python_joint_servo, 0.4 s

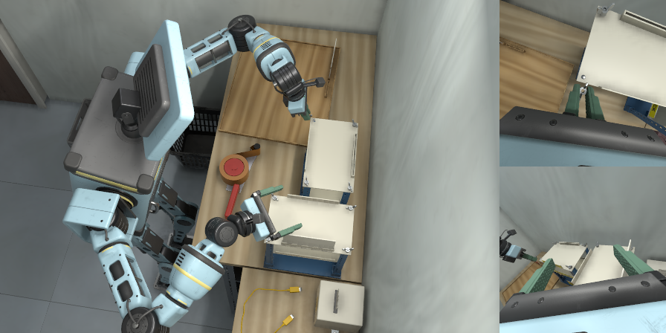R joints 112 56 -79 124 -126 39 58, 527 -116 409, 75 61 -26, 60 -79 -14, 110. L joints 108 51 -73 106 -101 98 60, 521 275 294, 35 4 -94, 14 -99 1, 12. Torso joints 485. Base. Camera 580 -702 1778, -12 45 -89, 98 22 -2
right.servo_j([1.952, 0.985, -1.381, 2.161, -2.199, 0.689, 1.011])
right.gripper.move(0.110)
left.servo_j([1.890, 0.885, -1.268, 1.844, -1.763, 1.717, 1.052])
left.gripper.move(0.012)
torso.move(0.485)
base.move(0.000, 0.000, 0.000)

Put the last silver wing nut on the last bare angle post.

left.servo_j([1.879, 0.858, -1.276, 1.768, -1.788, 1.694, 1.003])
left.gripper.move(0.000)
